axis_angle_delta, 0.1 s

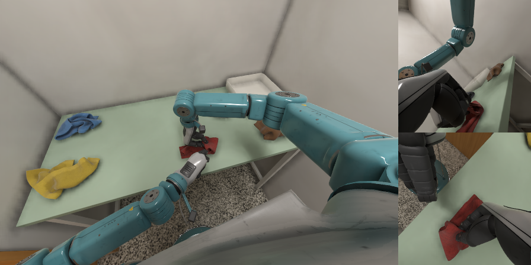R 448 -175 845, -13 -69 -72, 12 71 -70, 0, tips 15 37 125, 21 53 126, 4 52 125. L 350 -143 883, 37 -56 -74, -40 62 -67, 0, tips 21 -44 80, 17 -48 125, 6 -44 75. Base. Head -22 52. Camera 138 -28 1356, 57 -23 -79, -38 -93 0

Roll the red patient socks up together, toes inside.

right position: -0.1 0.2 -0.1; rotation: 0.97 -0.15 -0.19 0.1; gripper: 0.0; thumb: 0.3 2.3 -0.9; index: -0.2 -1.6 -0.7; middle: 0.1 -0.5 -0.3
left position: 0.0 0.0 0.0; thumb: 0.0 0.0 0.0; index: 0.0 0.0 0.0; middle: 0.0 0.0 0.1
base: 0.0 0.0 0.0
head: 0.2 0.0
